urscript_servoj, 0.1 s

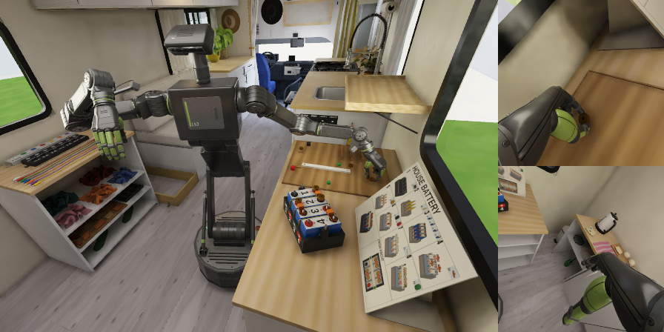R joints 86 63 -46 129 -92 95 -139, 379 -210 382, 0 -1 -100, 92 39 0, 96, tips 15 -12 123, 21 106 124, 4 106 125, -13 107 122, -28 104 102. L joints -38 39 70 70 61 -57 -22, 93 772 24, 0 0 -100, -69 -73 0, 8, tips 15 -30 124, 15 -63 125, 6 -43 69, -9 -40 61, -20 -40 55. Torso joints 457. Base. Camera 1005 282 726, -82 -10 -56, -7 100 -7
servoj([1.4980, 1.0912, -0.8103, 2.2504, -1.6013, 1.6598, -2.4291]) # right
rq_move(0) # right
set_thumb([0.015, -0.012, 0.123]) # right
set_index([0.021, 0.106, 0.124]) # right
set_middle([0.004, 0.106, 0.125]) # right
set_ring([-0.013, 0.107, 0.122]) # right
set_little([-0.028, 0.104, 0.102]) # right
servoj([-0.6552, 0.6755, 1.2303, 1.2148, 1.0600, -0.9935, -0.3898]) # left
rq_move(233) # left
set_thumb([0.015, -0.030, 0.124]) # left
set_index([0.015, -0.063, 0.125]) # left
set_middle([0.006, -0.043, 0.069]) # left
set_ring([-0.009, -0.040, 0.061]) # left
set_little([-0.020, -0.040, 0.055]) # left
set_torso([0.457])
set_base([0.000, 0.000, 0.0000])

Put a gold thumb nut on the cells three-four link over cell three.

servoj([-0.6612, 0.6766, 1.2360, 1.2253, 1.0594, -1.0013, -0.3816]) # left
rq_move(255) # left
set_thumb([0.017, -0.044, 0.120]) # left
set_index([0.017, -0.050, 0.121]) # left
set_middle([0.006, -0.043, 0.067]) # left
set_ring([-0.010, -0.040, 0.059]) # left
set_little([-0.020, -0.040, 0.053]) # left
set_base([0.000, 0.000, 0.0003])
